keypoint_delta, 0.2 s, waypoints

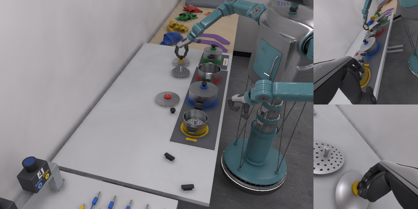R 176 891 1770, 0 100 0, -100 0 1, 20, tips 15 28 124, 21 64 125, 3 62 125. L 371 788 976, 0 100 0, 56 0 -83, 29, tips 16 -17 107, 16 -77 107, 6 -44 74. Base. Camera 1796, 0 60 80, 100 0 0

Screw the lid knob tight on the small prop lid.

R500503500480501483521501517t503524491i499484494m501491497 L500499499t500501500i499499500m500500499 B500500500
